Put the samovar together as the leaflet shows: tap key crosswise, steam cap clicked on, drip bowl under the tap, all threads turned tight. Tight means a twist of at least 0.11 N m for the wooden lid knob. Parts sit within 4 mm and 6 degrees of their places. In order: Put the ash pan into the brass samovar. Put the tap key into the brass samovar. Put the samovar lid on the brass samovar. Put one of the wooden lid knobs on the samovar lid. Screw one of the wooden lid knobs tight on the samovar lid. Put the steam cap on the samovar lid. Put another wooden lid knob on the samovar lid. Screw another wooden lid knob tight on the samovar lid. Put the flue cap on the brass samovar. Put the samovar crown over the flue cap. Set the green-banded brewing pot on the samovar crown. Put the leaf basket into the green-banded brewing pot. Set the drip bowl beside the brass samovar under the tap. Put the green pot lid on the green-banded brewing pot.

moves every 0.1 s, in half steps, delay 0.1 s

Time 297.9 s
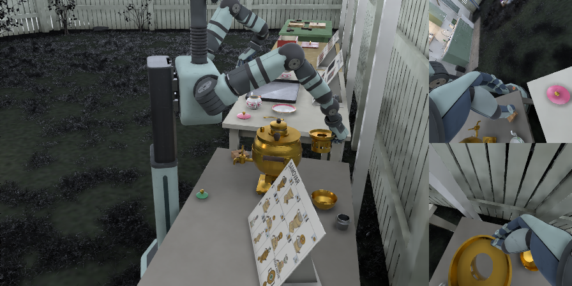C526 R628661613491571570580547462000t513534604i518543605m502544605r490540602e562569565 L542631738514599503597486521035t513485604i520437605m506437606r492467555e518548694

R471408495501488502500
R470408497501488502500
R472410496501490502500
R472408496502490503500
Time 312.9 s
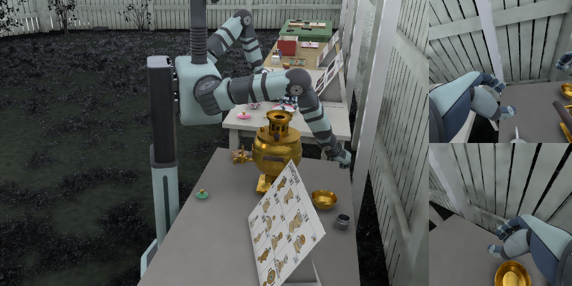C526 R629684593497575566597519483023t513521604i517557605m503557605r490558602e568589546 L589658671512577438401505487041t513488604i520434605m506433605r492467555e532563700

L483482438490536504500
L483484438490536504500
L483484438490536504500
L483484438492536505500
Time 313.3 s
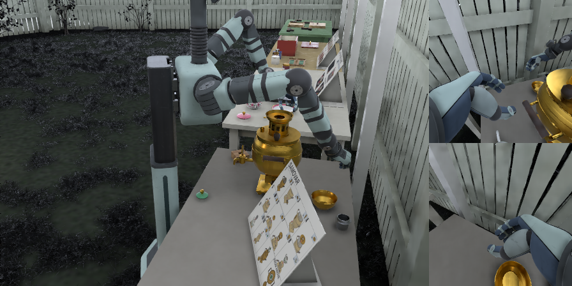C526 R629684592497575566597519483023t513521604i517557605m503557605r490558602e568589546 L585654657492573432401502514041t513488604i520434605m506433605r492467555e534563698

L482484436492536505500
L482484436492534505500
L482484436490534504500
L483484438490534504500
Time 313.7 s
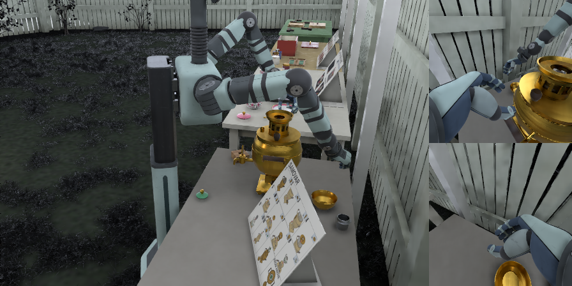C526 R629684592497575566597519483023t513521604i517557605m503557605r490558602e568589546 L581651643471568433408500540041t513488604i520434605m506433605r492467555e537564694

L486488450492528503500
L488490462495522503500
L492494479497512502500
hold
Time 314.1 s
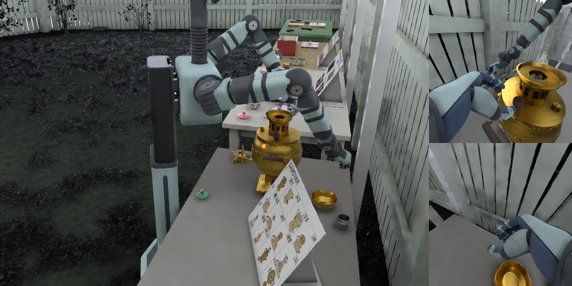C526 R629685592497575566597519483023t513521604i517557605m503557605r490558602e568589546 L578648633456564437418500557041t513488604i520434605m506433605r492467555e540567691

hold
hold
hold
L493506493
L485516483
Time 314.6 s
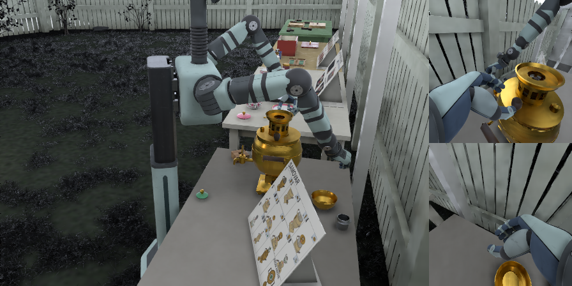C526 R629684592497575567597519483023t513521604i517557605m503557605r490558602e568589546 L578648633456564437418500557041t513488604i520434605m506433605r492467555e540568690

L479524478
L481526477
L484524482
L488518489
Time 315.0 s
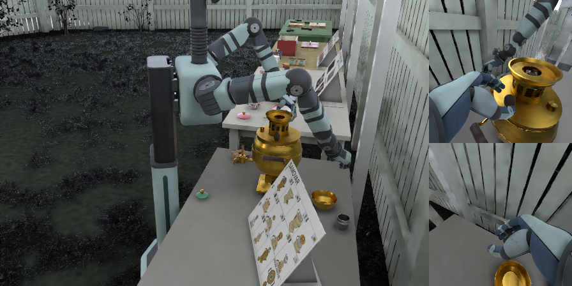C526 R629684592497575567597519483023t513521604i517557605m503557605r490558602e568589546 L574654628456564437418500557041t513488604i520434605m506433605r492467555e542570688

L491514494
L495510496
L496506498
hold
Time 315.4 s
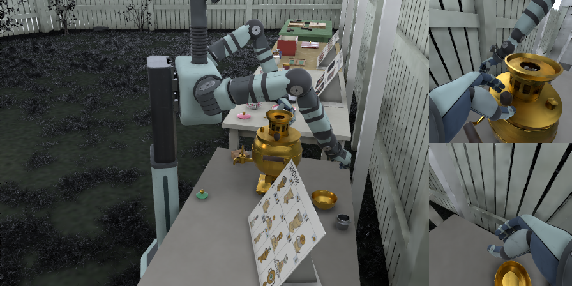C526 R629684592497575567597519483023t513521604i517557605m503557605r490558602e568589546 L573657626456564437418500557041t513488604i520434605m506433605r492467555e544572687

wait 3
Lt500498500i500501500m500502500
Lt500494500i500505500m500505500
Lt500491500i500508500m500508500
Lt500494500i500509500m500505500
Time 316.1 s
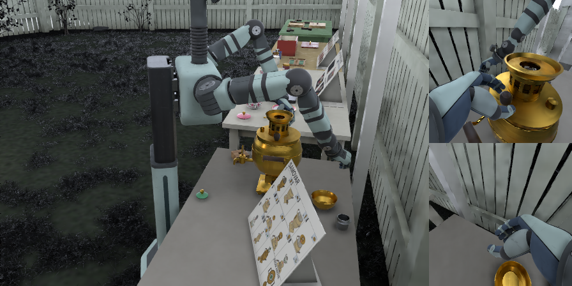C526 R629684592497575567597519483023t513521604i517557605m503557605r490558602e568589546 L573657626456564437418500557035t513484604i520437605m506437605r492467555e544572687

Li500504500m500505500
Lt500497500i500504500m500505500
hold
Lt500501500i501500500m500501500
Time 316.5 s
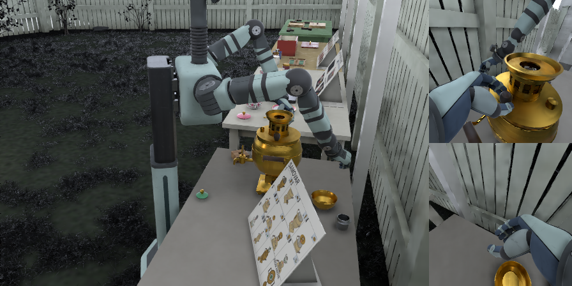C526 R629684592497575567597519483023t513521604i517557605m503557605r490558602e568589546 L573657626456564437418500557024t513480604i520444605m506443605r492467555e544572687

Lt500495499i500502500m499502499
Lt501488497i499505499m499505498r500500498
Lt501483496i499507498m499507497
Lt501485496m500507497r500500497
Lt501484496i499508498m500508497
Lr500500498
Lr500500498
Lr500500498
hold
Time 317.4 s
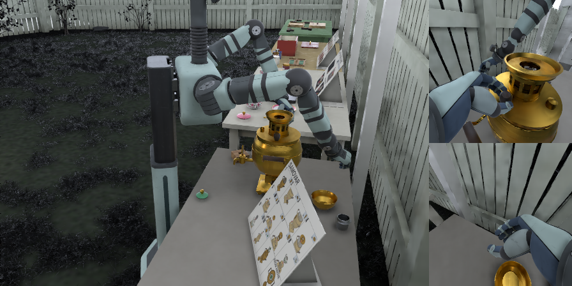C526 R629684592497575567597519483023t513521604i517557605m503557605r490558602e568589546 L573657626456564437418500557020t513478604i520445605m505445605r492467551e544572687

L496498500t501487496i499507498m500507498r500499498
Li499506498m500506498
L494498501t501488497
Lt501489497m500506498r500499499
L494498501t501487497m500507498
Lt501486496i500507498
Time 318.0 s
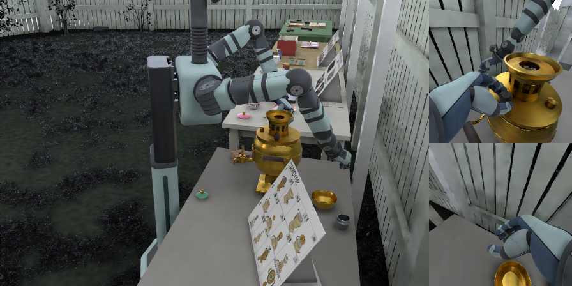C526 R629685592497575567597519483023t513521604i517557605m503557605r490558602e568589546 L573657627456564437418500557020t512478604i519445605m505445605r492465548e544572687

Lt501485496r500499499
Lt501486496
Li499507498
Lt501487497
hold
Lt501488497i499506499
Lm500506498
L496498500t501489497
Lt501490497i499505498m500505498
Lt501491498
L497498502t501492498i499504499m499504499
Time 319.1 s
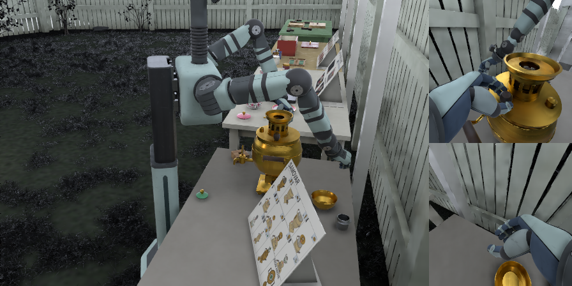C526 R629684592497575567597519483023t513521604i517557605m503557605r490558602e568589546 L572657627456564437418500557021t512478604i520445605m506445605r492464547e544571687

Lt501489498i500505499m499505499
Lt500494499i500503499m500503499
Lt500501500i500501500m501500500
Li499500500
Lt500501500i500499500m500499500
hold
Lt500501500i500499500m500499500
Lt500504500i500495500m500495500
Lt500506500i500493500m500492500r500501504
hold
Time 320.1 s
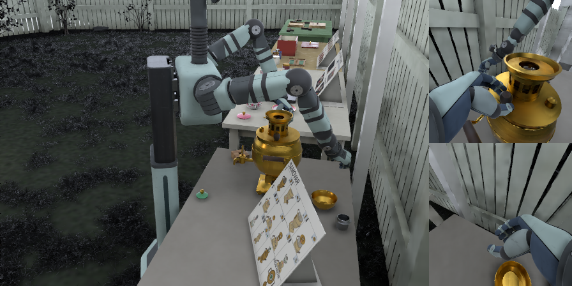C526 R629684592497575567597519483023t513521604i517557605m503557605r490558602e568589546 L572657627456564437418500557029t512482604i520441605m506440606r492464547e544571687

Lr500501504
Lr500501504
Li500499500r500501504
hold
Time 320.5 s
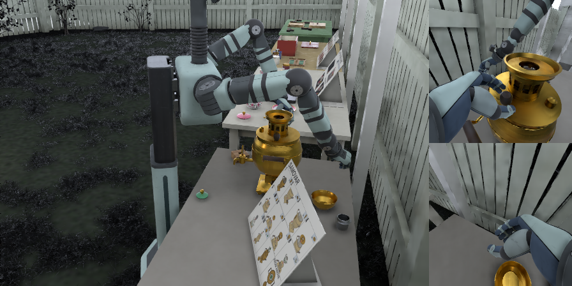C526 R629684592497575567597519483023t513521604i517557605m503557605r490558602e568589546 L572657627456564437418500557038t512486604i520436605m506435606r492466553e544571687

Lr500500502
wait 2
L501496506
L507492515
L512488523
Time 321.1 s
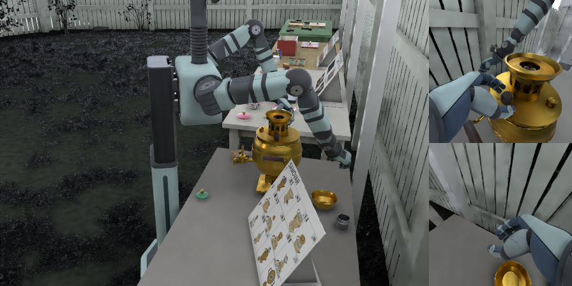C526 R629684592497575567597519483023t513521604i517557605m503557605r490558602e568589546 L573656627456564437418500557038t512486604i520436605m506435606r492466555e544571687

L516486530
L522484538
L525484541
L522486536
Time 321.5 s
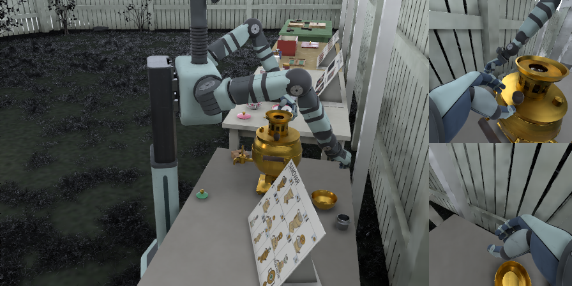C526 R629684592497575567597519483023t513521604i517557605m503557605r490558602e568589546 L578653635456564437418501557038t512486604i520435605m506435606r492466555e542571692

L515490528
L507494515
L500496504
hold
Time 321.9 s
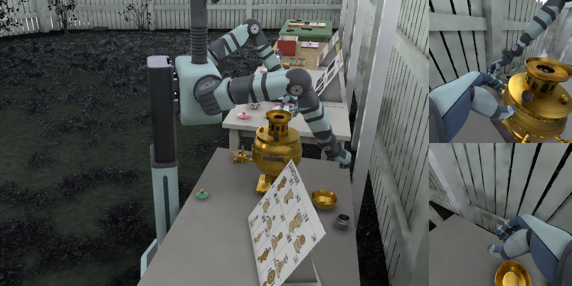C526 R629684592497575566597519483023t513521604i517557605m503557605r490558602e568589546 L581652639456564437418500557038t512486604i520435605m506435606r492466555e542572694

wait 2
Lt500505501i500492500m500497500r500500501
Lt500520500i500477497m499485499r499499513
Lt500533493i498467492m499472495r498479536
Lt500535487i498464485m498462487r496442537
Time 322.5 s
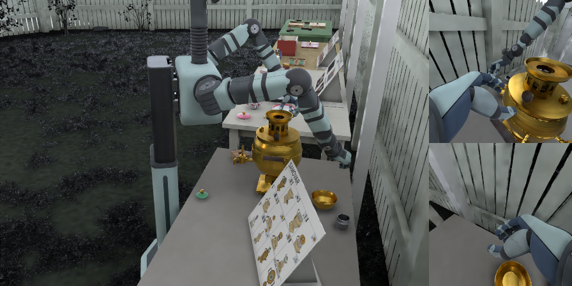C526 R629684592497575566597519483023t513521604i517557605m503557605r490558602e568589546 L581652639456564437418500557052t512493606i520426605m505430606r492466559e542572694

Lt499526485r498427518
Lt500514490r500444497
Lm499492495r501479493
Lt501502497m500496497r501491494
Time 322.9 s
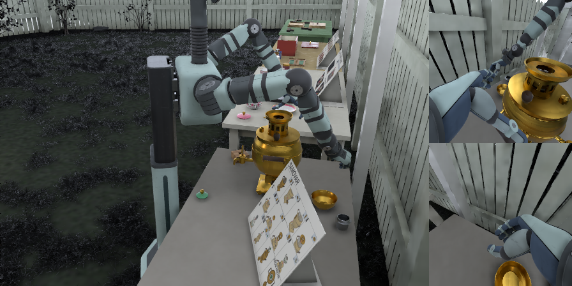C526 R629684592497575567597519483023t513521604i517557605m503557605r490558602e568589546 L581652639456564437418500557080t512529592i518391591m504394594r489398593e542572694

L498500504t501499501i500502502m500501502r500499500
L498508520502504496500t500498501i500502501m500501501r500500501
L501518539505508492500t500491506i499507504m500504502
L503530562505512490500t500498501i500502501m500502501
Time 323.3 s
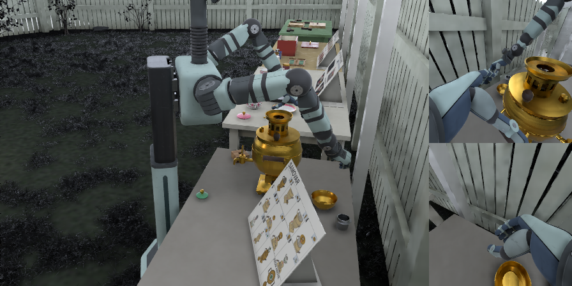C526 R629684592497575567597519483023t513521604i517557605m503557605r490558602e568589546 L581652641456565438419501558080t513530591i518392592m503392593r489392590e542572695

L503538576507514489500t500495503i500503502m500503501
L504540582509514488500t500503498i500498500m500500501
L504540582510516486500t500500501i500501500
L503538581510516486500t500493505i500505503m500503502
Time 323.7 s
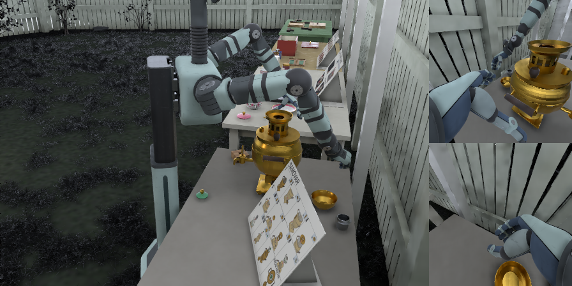C526 R629684592497575566597519483023t513521604i517557605m503557605r490558602e568589546 L582660656456572446425504566080t513525594i518395594m503394594r490393591e543579701

L503540581509514488500t500502499i500499499m500499500
L503540581509514488500m500499500
L503542581510516486500m500498499
L499550567512518485500
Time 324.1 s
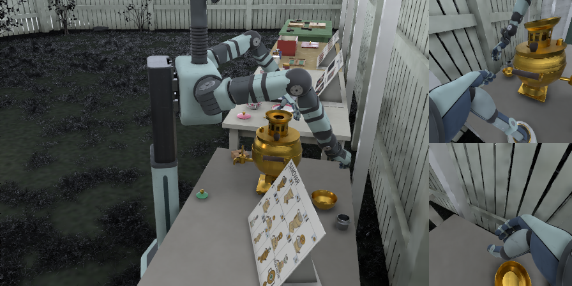C526 R629684592497575566597519483023t513521604i517557605m503557605r490558602e568589546 L584669674458579456433506574080t513526594i518395594m503394595r490393591e543589709

L493560549513520483500
L489558521514522482500
L486554497514524482500
L484554475514524482500
